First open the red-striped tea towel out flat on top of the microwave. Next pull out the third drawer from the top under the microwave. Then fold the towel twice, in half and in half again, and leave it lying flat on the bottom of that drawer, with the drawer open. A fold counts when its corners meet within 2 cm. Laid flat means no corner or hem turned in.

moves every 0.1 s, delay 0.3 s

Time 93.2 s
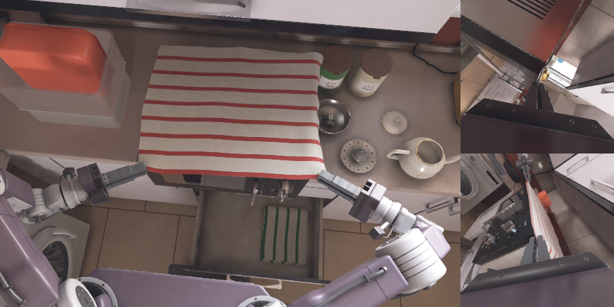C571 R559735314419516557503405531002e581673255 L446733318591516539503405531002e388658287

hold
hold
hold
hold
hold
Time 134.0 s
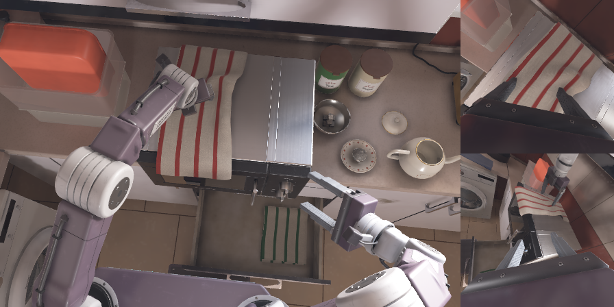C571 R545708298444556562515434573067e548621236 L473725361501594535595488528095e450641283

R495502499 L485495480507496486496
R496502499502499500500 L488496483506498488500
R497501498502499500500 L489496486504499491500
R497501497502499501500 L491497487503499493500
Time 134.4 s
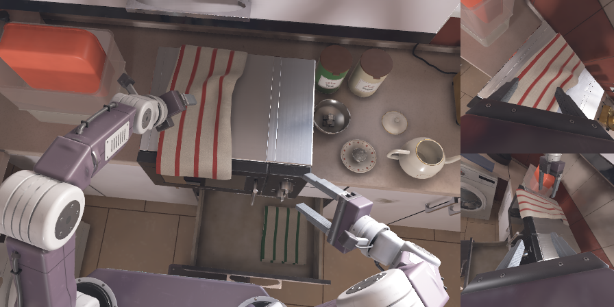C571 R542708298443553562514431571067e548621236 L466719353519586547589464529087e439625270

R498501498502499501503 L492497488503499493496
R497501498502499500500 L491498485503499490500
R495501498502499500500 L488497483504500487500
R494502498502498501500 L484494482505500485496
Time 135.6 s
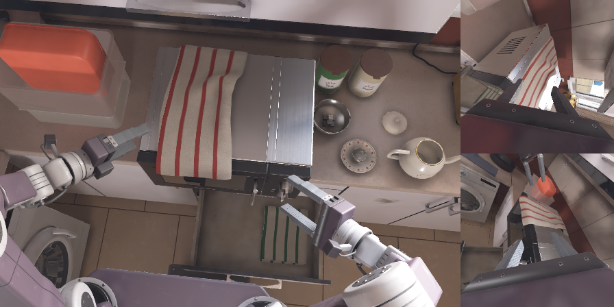C571 R532711297437545563510424564070e551623239 L445713331562553558552417520071e416620260

R462526506512492502500 L499528463494506488500
R467528507512493502500 L504529472494504487500
R476529507511495501500 L508529484494502485500
R484528508510497500500 L511528494494500484500
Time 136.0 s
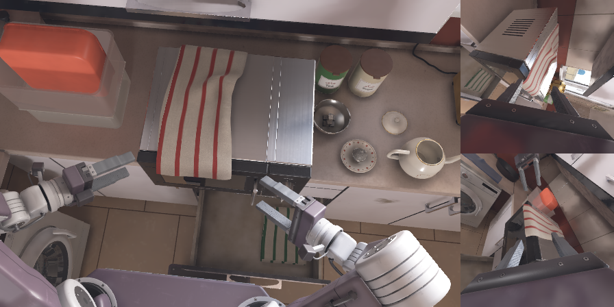C571 R519718299429534562507416554070e559632249 L440718317575543550538410519071e400627267

R490525507509498499500 L512526500494500485500
R494521505507499499500 L511521502495500487500
R497515503505500500500 L509515502496500491500
R498509502504500500500 L507510500497500494500
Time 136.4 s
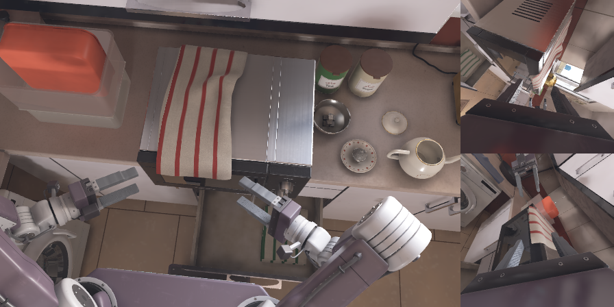C571 R507731304424522561504408538070e566651265 L443731310585527546515405527071e386646277

R500505500 L504505499
hold
hold
hold
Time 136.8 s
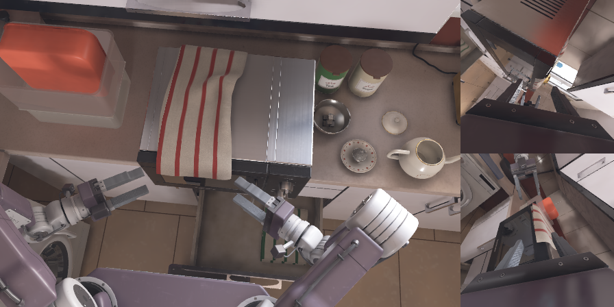C571 R505737306423517562504405531070e567662270 L446737311588518544503405532071e383661284

hold
R502499499
R503499499 L502500500
hold
hold
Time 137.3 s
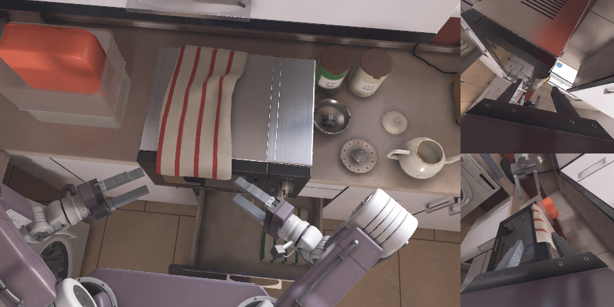C571 R505737306423518562503405531070e567663270 L446737312588518544503405532071e383662285

hold
R496500504 L508499503501500500500
R491500510499500499500 L515499508502499501500
R489500514499501499500 L519499510
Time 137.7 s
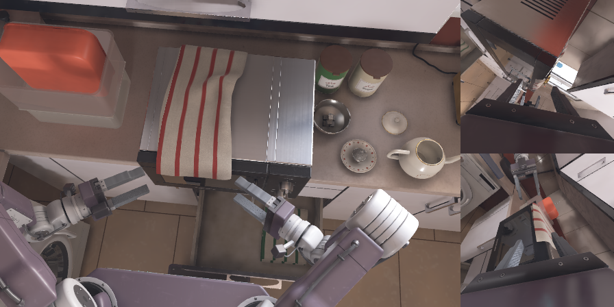C571 R505737306423518562503405531070e567662270 L446738312588518544503405532071e383662285

R489500515 L519499511
R489500514499501500500 L519498511500500500500
R489499513499501500491 L518498510500500500491
R490497510 L515497507
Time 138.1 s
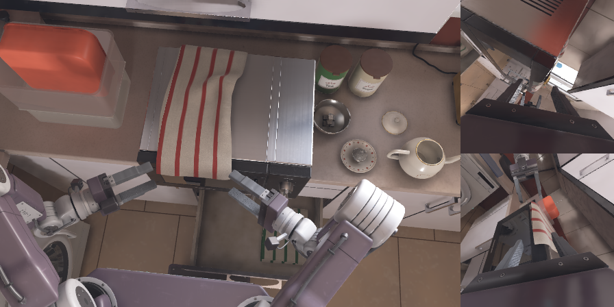C571 R502737310424519562503405532070e562661274 L451737315587518545503405531071e389661289

R493495506501501500466 L512495504500500500466
R497494498501500500500 L507494497
R500494492501499501462 L502495491500500500460
R501497489501498501500 L500496488500500500463
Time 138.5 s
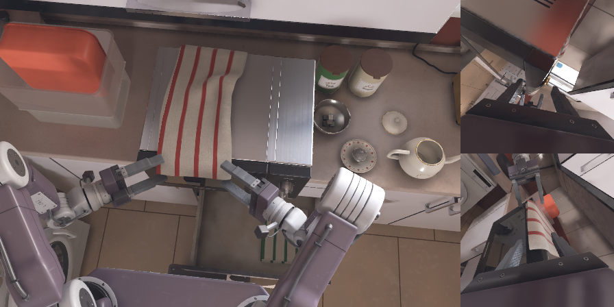C571 R496736317424520562503406533053e554660279 L459736320588518545504405531057e397660293

R501500489 L500498489
L501501492500500500500
R501501497501500500500
hold
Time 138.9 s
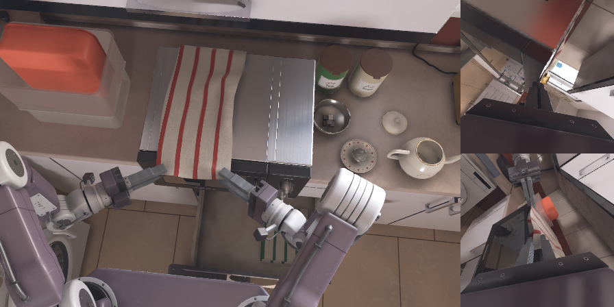C571 R495734315424518562503405532019e554659279 L459734318588518545503405531004e398658292

hold
hold
hold
hold
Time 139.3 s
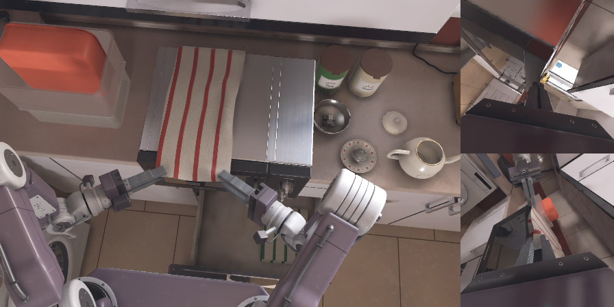C571 R495735313423518562503405531019e554660279 L459734317588517545503405531003e397659292

hold
hold
R501497500500500500512
R501495500500500500513
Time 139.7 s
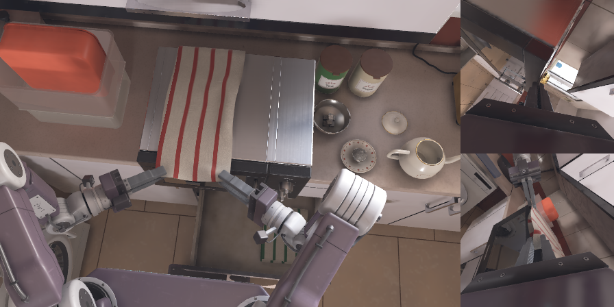C571 R495735313423518562503405531019e554660279 L459734317588517545503405531003e397659292

R501496496
R501497493
R501499491500500501492
R501501492500500500468
R501504494500500500500
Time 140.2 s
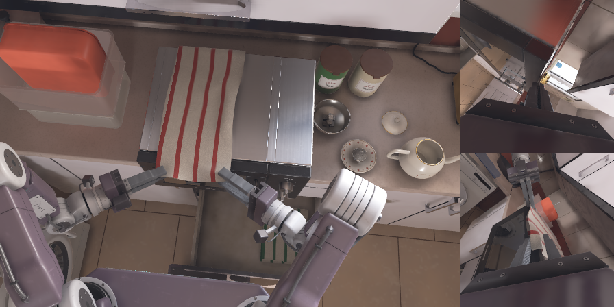C571 R495733314423518562503405531032e554658278 L459734317588517545503405531003e397659292

R501505496
R501504497
hold
R501500498
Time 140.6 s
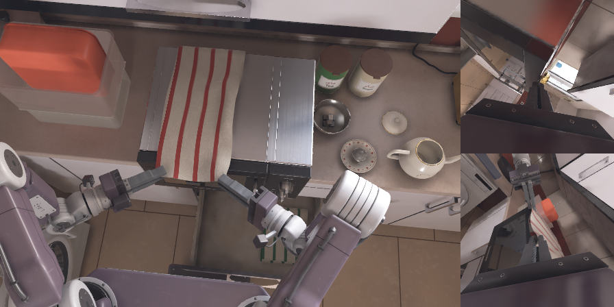C571 R495733311423518562503405531009e555659278 L459734317588517545503405531003e397659292

hold
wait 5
R502491498497499501500 L501492496496501500500
R503480497494497501500 L501481495492502501500
R504467495491496501500 L501468494489504501500
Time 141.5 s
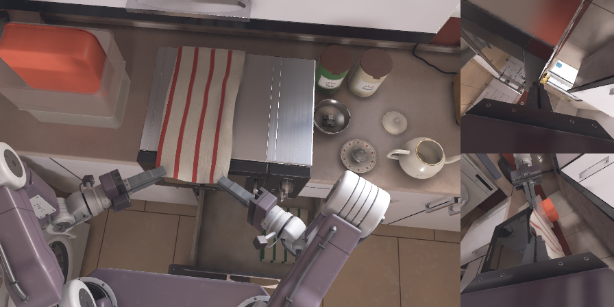C571 R495734310423518562503405532002e556660278 L459734317588517545503405531003e397659292

R504458493488495502500 L501458492488505500500
R504453490487495503500 L500453488488504500500
R503452487487496503500 L500452484488503500500
R501452482488497503500 L500453480488502499500
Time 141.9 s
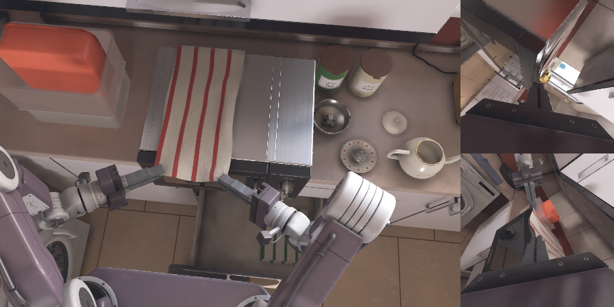C571 R495729310422521558503407538002e553648273 L459729316588522542505408538003e399647287

R500453478489498503500 L499454476488502499500
R500454475489499503500 L499454474489501499500
R500454474490499503500 L499455473489500499500
R500457476491499503500 L499458474490500499500
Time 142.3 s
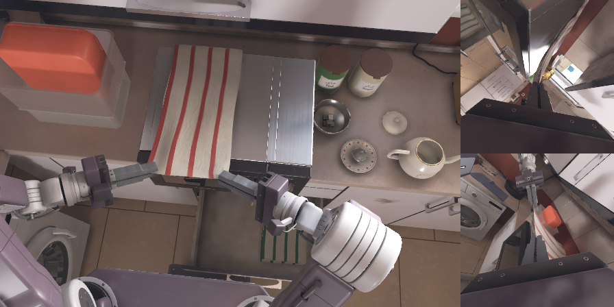C571 R496709306418529549503417555002e542625255 L459709311590530533508416554003e408626268

R500462479491499503500 L499463477491501499500
R500471484493499503500 L500471484493501499500
R501480489496499502500 L501480489495500499500
R502490495498500502500 L501490494
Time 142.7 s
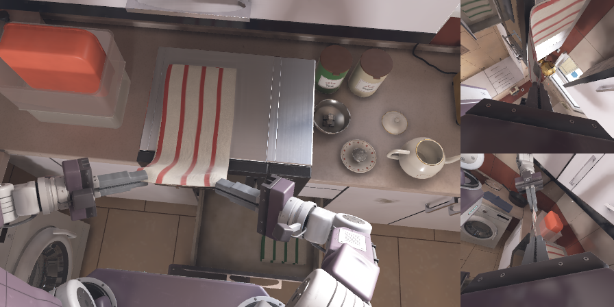C571 R495689296416534543504426568002e528615233 L458690301590535527508427567003e418615244

R502496498499500501500
hold
hold
hold
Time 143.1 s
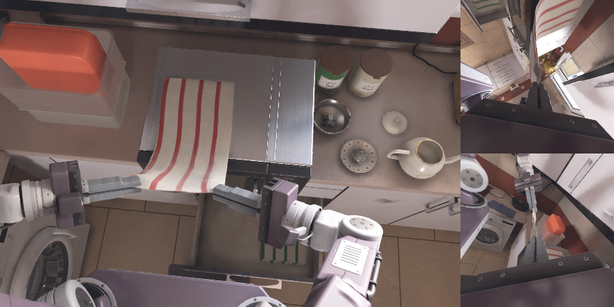C571 R494678290415536539505433574002e522613225 L457680295590537524507433574003e423613235

hold
R502501497 L501499498
L501499498
hold
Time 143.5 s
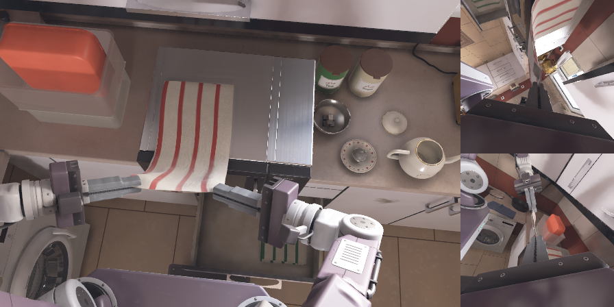C571 R494678291415536539506433574002e521613225 L457680295590536524507433574003e423613235

hold
hold
hold
R502492495 L500493496499501500500
R501485492499499501500 L500486494499501501500
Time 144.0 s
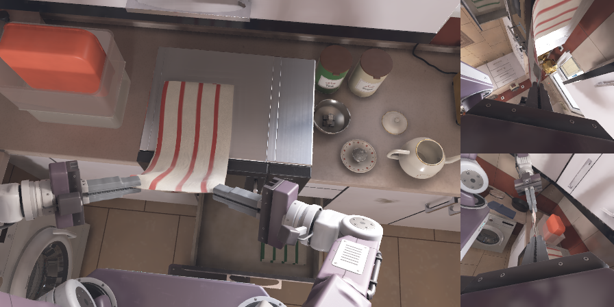C571 R494678290415536539506433574002e522613225 L457679294590536524507433574003e423613235

R501483491 L499484493499501501500
R501486493 L500487494499501500500
R501492495499500500500 L501492497
L501497499499500500500
L501500499
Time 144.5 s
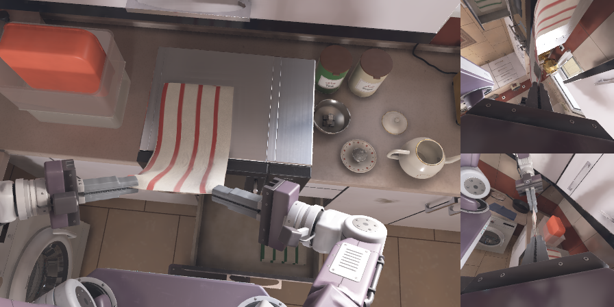C571 R494673288415536538506434575002e519613222 L456675293590538523509434575003e425613232

hold
hold
hold
hold
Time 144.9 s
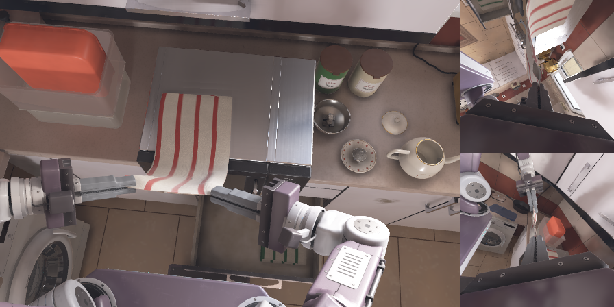C571 R494671288415537538505435576002e517613220 L456673293590538522509435576003e426613231

hold
hold
hold
R503504503497502501500 L501503501497498499500
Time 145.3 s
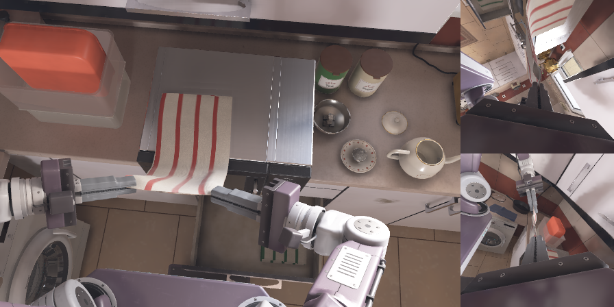C571 R494671288415537538505435576002e517613220 L456673293590538522509435576003e426613231

R503508508493503502500 L501507505494497499500
R503513513489505503500 L502511510489495499500
R504517517486507504500 L502514513486494499500
R504519519485509504500 L502516515484493499500
R504520520484509504500 L502517515483492498500
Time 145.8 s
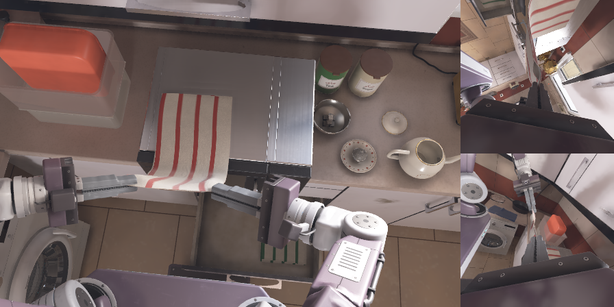C571 R494673290415537537508439579002e519613222 L456675294590538522507438578003e425613232

R504519521483509504500 L502517516483492498500
R504519522483509504500 L501517518483492498500
R503518524484509505500 L501516521483492498500
R503516526484509505500 L502515524483492498500
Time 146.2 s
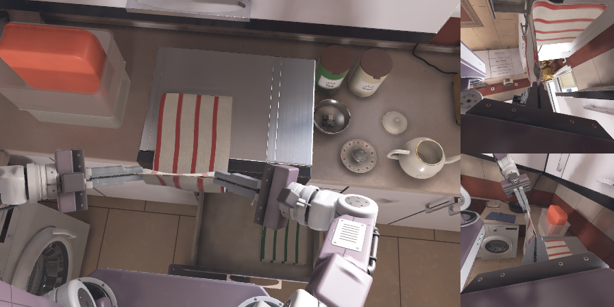C571 R495681298417540538520458589002e524614230 L457681301589541521497458591003e421614240

R504515528483509505500 L502515527483492498500
R504515528483508506500 L502514528482492498500
R503515528483508506500 L501514528482492498500
R504516529483509506500 L501515529483492498500
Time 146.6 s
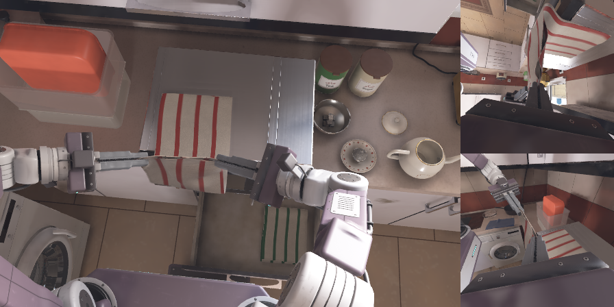C571 R495688309418543537533483593002e529616241 L457689310588544520486483598003e417616251

R504517530484509506500 L501517530483492498500
R504519531484509505500 L501518530483491497500
R503522532484508505500 L500521531484491497500
R504523532485508505500 L500523533485491498500
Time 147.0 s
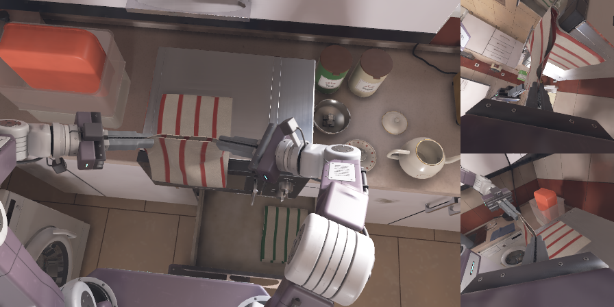C571 R496696323418546534544513589002e533622253 L458696325587546516475513596003e415621264

R504525532486509505500 L500524533485492499500
R504525532486509504500 L500524532486492499500
R504525530487508504500 L500524530487492498500
R505524529489508504500 L500524529488492498500
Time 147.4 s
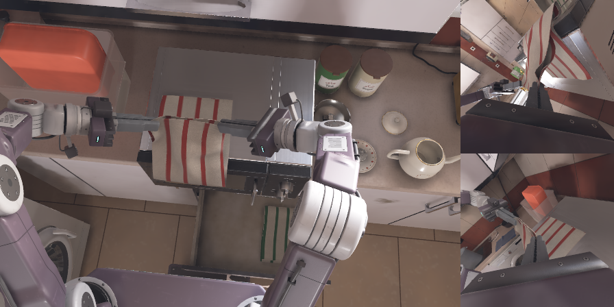C571 R496705338417547531551537578003e536631267 L459706339587547514466537587003e413631277

R505523527490507503500 L500523527490493499500
R505521524492506502500 L500521524492494499500
R505519521494505502500 L500519521493494499500
R505518519495505502500 L499517520495495500500
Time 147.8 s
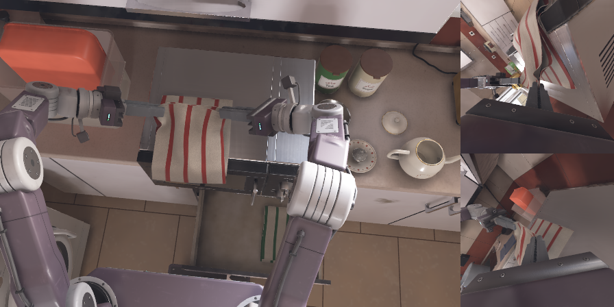C571 R496716351417548531555553565003e537644278 L459716352587548512460554574003e412644289

R505516516496504502500 L499515517496496500500
R505513513497504501500 L499512514497496500500
R505507507498503500500 L499506507
R504502501 L499501501500498500500
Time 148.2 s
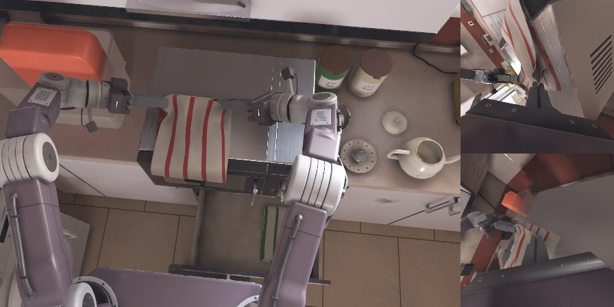C571 R497725361418548530556561556003e538657285 L460725362587548512457561566003e412657297

hold
hold
hold
R504501500499500500510 L499500500500499500510
